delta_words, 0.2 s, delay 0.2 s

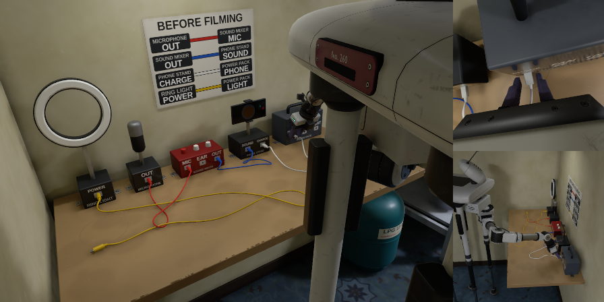R 249 530 1207, -25 86 45, 88 1 47, 31. Base. Camera 583, -3 44 90, 100 7 0

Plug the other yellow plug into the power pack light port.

R right 5 up 42 near 31 cw 3 B500500500
